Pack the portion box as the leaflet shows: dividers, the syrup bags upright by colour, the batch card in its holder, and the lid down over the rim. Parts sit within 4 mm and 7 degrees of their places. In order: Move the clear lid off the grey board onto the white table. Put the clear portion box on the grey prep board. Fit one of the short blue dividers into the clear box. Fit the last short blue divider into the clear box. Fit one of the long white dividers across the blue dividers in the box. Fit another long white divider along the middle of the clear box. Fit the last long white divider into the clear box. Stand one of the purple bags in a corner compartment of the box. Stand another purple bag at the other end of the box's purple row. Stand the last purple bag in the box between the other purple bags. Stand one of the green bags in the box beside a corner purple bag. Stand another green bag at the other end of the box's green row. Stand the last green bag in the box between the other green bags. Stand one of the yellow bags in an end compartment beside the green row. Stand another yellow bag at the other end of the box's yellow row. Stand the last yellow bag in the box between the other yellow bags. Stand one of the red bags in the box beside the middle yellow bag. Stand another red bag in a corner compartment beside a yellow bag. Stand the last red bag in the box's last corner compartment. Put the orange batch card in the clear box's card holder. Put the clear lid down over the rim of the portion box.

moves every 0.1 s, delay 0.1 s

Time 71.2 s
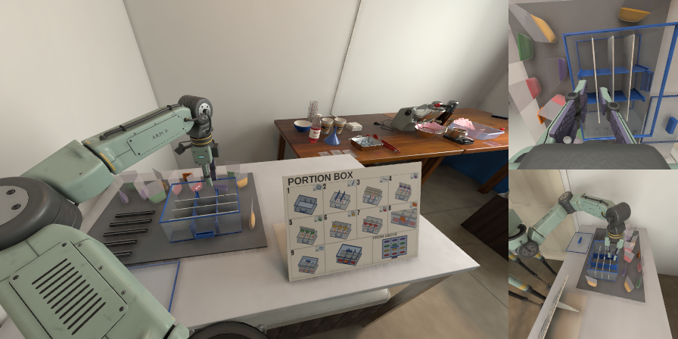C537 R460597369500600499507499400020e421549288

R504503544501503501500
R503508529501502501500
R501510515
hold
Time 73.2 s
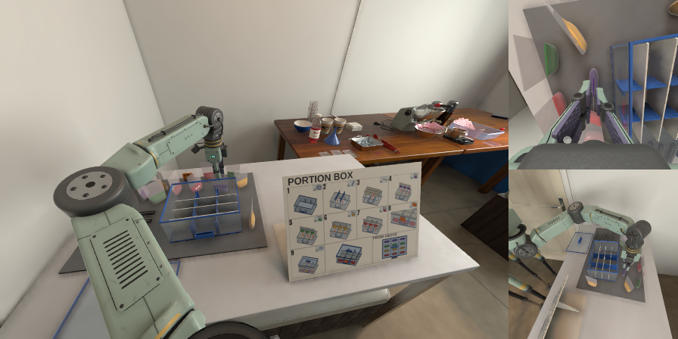C537 R462611388500600500500500400003e429557304

hold
hold
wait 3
R500492500
R500481500500499500500
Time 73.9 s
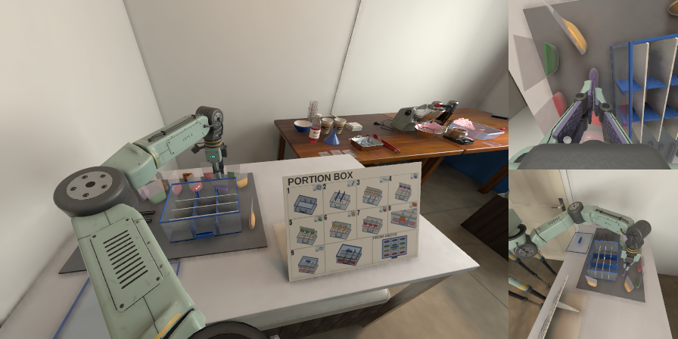C537 R462611388500600500500500400002e429557304

R500466500500498500500
R500456500500496500500e510479501
R501447500500495500500e514474501
R502445498500495500500e515474501
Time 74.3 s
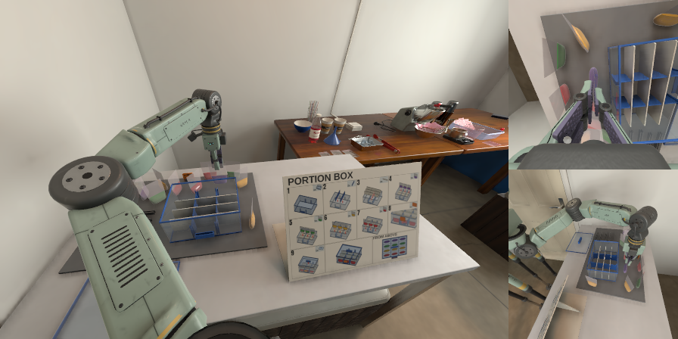C537 R462595388500600501504501400002e432552304

R508451488499494500500e510475494
R514461475499493500500e501477486
R520479465500494500500e491484479
R522496462500495500500e486490477
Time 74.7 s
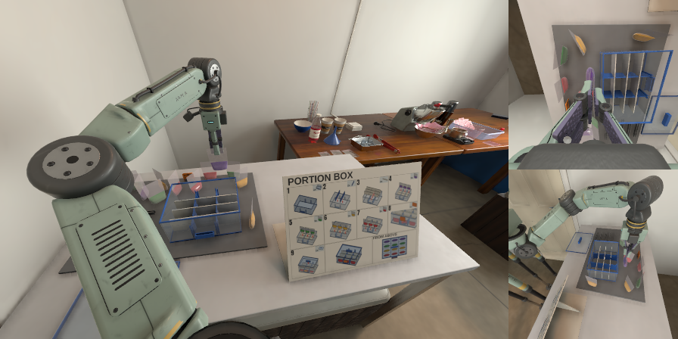C537 R466576381500600500513500401002e435541301

R515511474499497500500
R507516487
R502512496
hold
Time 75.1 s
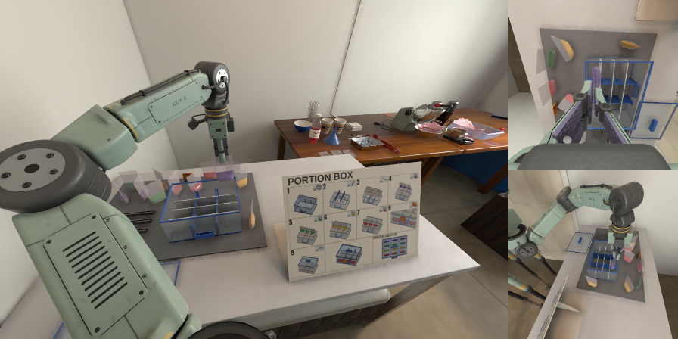C537 R472579371499600500517500401002e430539294

hold
hold
hold
hold
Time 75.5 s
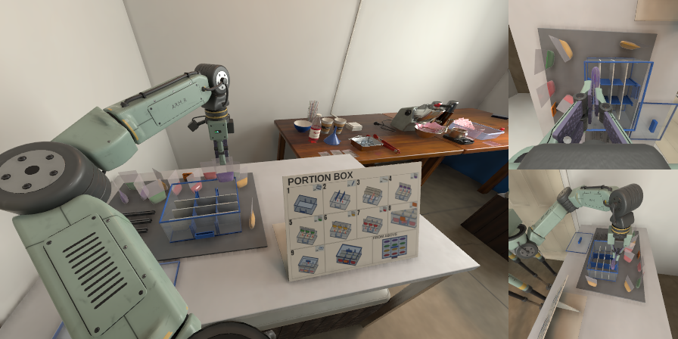C537 R472580371500600500517500401002e430540294

hold
hold
hold
R500501500
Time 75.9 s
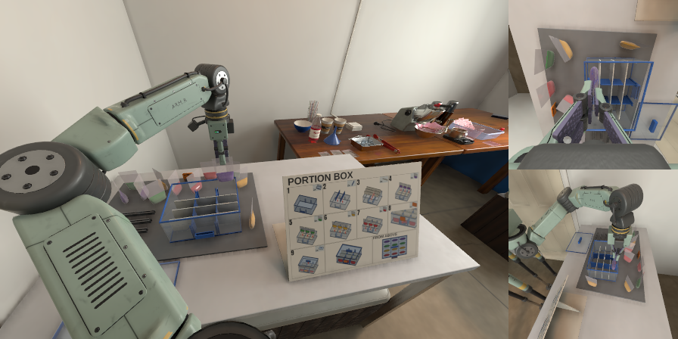C537 R472580372500600500517500401002e430540294

R500508499500500501500
R500517499499500502500
R500530499e495509501
R500540500e492513500
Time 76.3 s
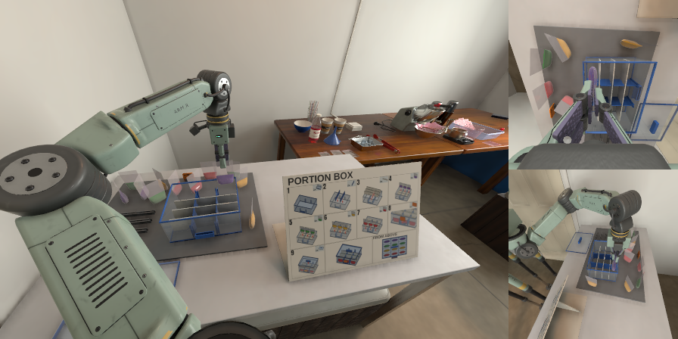C537 R472585371498600499517499401002e429541295

R500544500e491517500
R500542500e491519501
R500534500e493515501
R500523500
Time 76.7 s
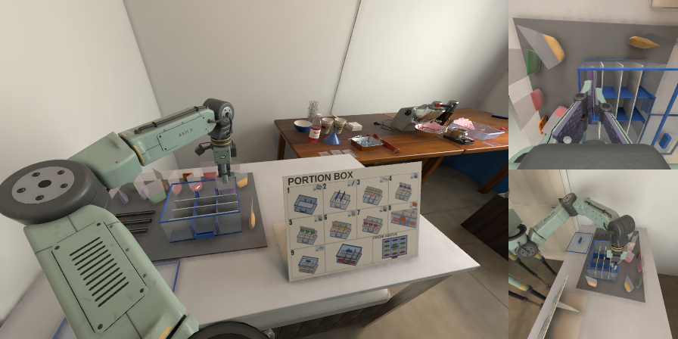C537 R472603371498600499517499401002e426548295

R500516500
R500511500
R500506500
R500502500500500500503
